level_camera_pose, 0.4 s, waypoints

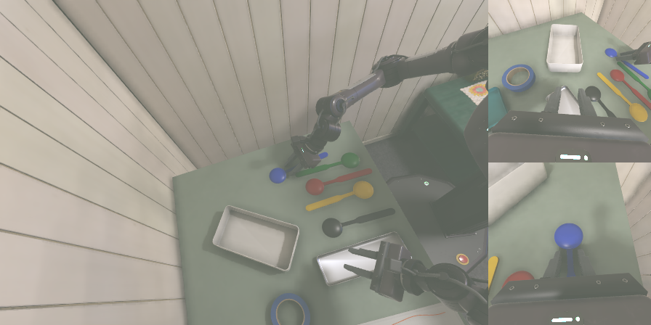R -4 863 414, -61 75 -23, -36 0 93, 32. L 130 723 74, -68 67 31, 42 0 91, 32. Camera 879, -18 87 46, 98 20 0
R499716353439575477464500593032 L533681269432567531542500591032

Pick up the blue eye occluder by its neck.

R499716353439576477464500593000 L532681269433567532542500591032
